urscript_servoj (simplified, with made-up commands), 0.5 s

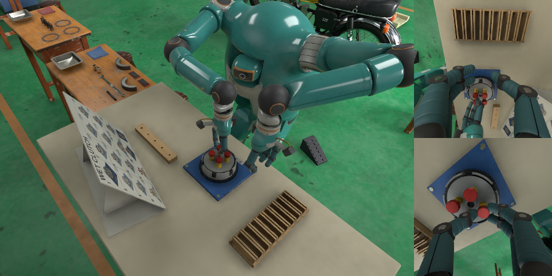R joints 102 7 -69 74 83 -94 -154, 402 160 104, 0 -1 -100, -49 -87 1, 15, tips 0 -17 146, 12 15 147, -12 15 147. L joints 137 89 -123 110 -68 77 36, 427 348 205, -1 1 -100, 100 -1 -1, 27, tips 0 23 145, 12 -22 146, -12 -22 146. Torso joints 460. Base. Camera 882 630 848, -46 -52 -72, -76 65 1
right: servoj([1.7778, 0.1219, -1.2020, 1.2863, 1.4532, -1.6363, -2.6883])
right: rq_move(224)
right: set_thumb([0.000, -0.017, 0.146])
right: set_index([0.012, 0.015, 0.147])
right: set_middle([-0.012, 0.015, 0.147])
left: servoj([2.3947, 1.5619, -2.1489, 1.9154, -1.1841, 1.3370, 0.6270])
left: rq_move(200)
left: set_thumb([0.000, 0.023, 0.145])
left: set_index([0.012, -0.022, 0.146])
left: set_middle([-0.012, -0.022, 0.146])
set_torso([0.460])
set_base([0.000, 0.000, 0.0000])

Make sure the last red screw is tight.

right: servoj([1.7776, 0.1221, -1.2021, 1.2871, 1.4533, -1.6367, -2.6870])
right: rq_move(255)
right: set_thumb([0.000, 0.005, 0.135])
right: set_index([0.012, -0.004, 0.139])
right: set_middle([-0.012, -0.005, 0.139])
left: rq_move(199)
left: set_thumb([0.000, 0.024, 0.145])
left: set_middle([-0.012, -0.021, 0.146])
set_base([0.000, 0.000, 0.0002])
